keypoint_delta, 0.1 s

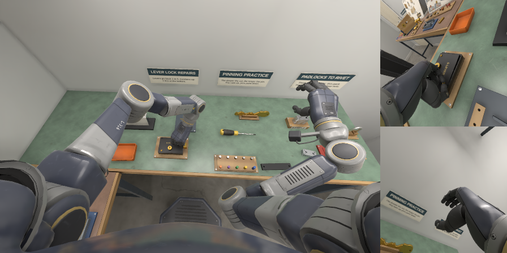R 382 385 356, 8 64 76, 7 -77 64, 50, tips 15 14 124, 21 79 126, 4 79 125, -12 80 122, -28 82 109. L -59 705 349, 0 100 0, 65 -1 76, 0, tips 18 -36 105, 20 -55 108, 7 -44 72, -10 -40 63, -21 -39 57. Base. Head 3 58. Camera 739, 0 85 53, 100 0 0

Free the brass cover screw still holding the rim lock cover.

R500500500t500500500i500500500m500500500r500500500l500500499 L501500501495500502503500497t501492497i501508495m500500497r500500497l501499497 B500500500
